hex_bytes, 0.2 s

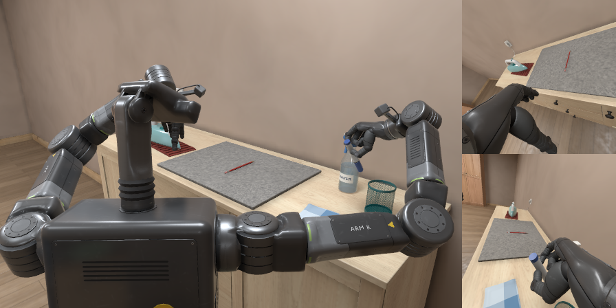R 344 358 952, -48 87 16, -18 -27 95, 4, tips 18 33 106, 18 60 108, 6 44 65, -10 42 57, -21 41 52. L -172 330 1006, 0 100 0, -1 0 -100, 96, tips 15 12 123, 21 -106 124, 4 -106 125, -13 -107 122, -28 -104 102. Camera 566, -1 35 94, 100 2 0

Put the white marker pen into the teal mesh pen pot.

69180C71F79F93DA99FFF800800800800800800800800800800800800800800800800800800800800800000800800800800800800800800800800800800800800800
